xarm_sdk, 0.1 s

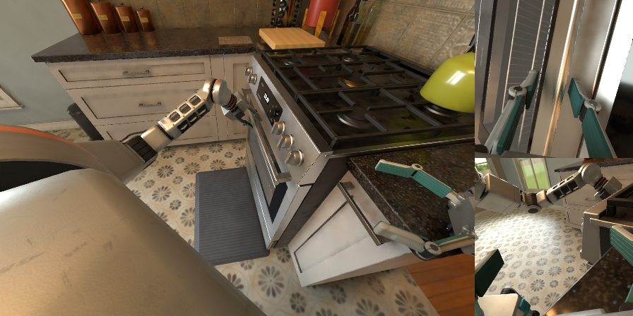R 503 -73 948, -10 98 -14, 99 10 -1, 144. L 792 370 758, 62 -30 -73, 53 -53 67, 46. Camera 208 48 1229, 54 39 -74, 59 -81 0
right.set_servo_cartesian([503.2, -73.0, 948.0, -176.7, -81.9, 92.4])
right.set_gripper_position(849)
left.set_servo_cartesian([792.3, 370.1, 757.5, 137.5, -9.6, 53.5])
left.set_gripper_position(271)

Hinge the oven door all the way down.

right.set_servo_cartesian([504.7, -75.5, 939.4, -153.8, -85.5, 69.4])
right.set_gripper_position(850)
left.set_servo_cartesian([793.4, 368.4, 756.5, 137.6, -9.6, 53.5])
left.set_gripper_position(59)
